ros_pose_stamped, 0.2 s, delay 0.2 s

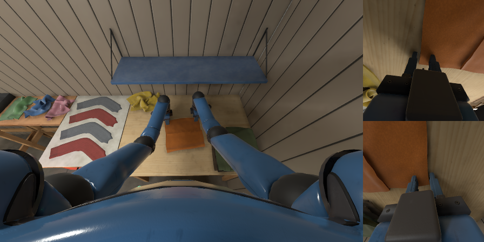R 628 -110 15, -5 -1 -100, 98 17 -5, 33. L 597 111 15, -5 0 -100, -98 -17 5, 33. Base. Head 0 58. Camera 99 0 814, 53 0 -85, 0 -100 0
right_pose: {position: {x: 0.6279, y: -0.1095, z: 0.0149}, orientation: {x: -0.643, y: -0.766, z: 0.020, w: 0.017}}
right_gripper: {position: 0.0325}
left_pose: {position: {x: 0.5974, y: 0.1110, z: 0.0146}, orientation: {x: 0.763, y: -0.645, z: -0.019, w: 0.017}}
left_gripper: {position: 0.0326}
base: {forward: 0.0000, left: 0.0000, turn_left: 0.000}
head: {pan: 0.000, tilt: 1.012}

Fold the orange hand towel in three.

right_pose: {position: {x: 0.6226, y: -0.1101, z: 0.0116}, orientation: {x: -0.644, y: -0.765, z: 0.020, w: 0.017}}
right_gripper: {position: 0.0151}
left_pose: {position: {x: 0.5918, y: 0.1101, z: 0.0125}, orientation: {x: 0.763, y: -0.645, z: -0.020, w: 0.018}}
left_gripper: {position: 0.0143}
base: {forward: -0.0001, left: -0.0001, turn_left: 0.000}
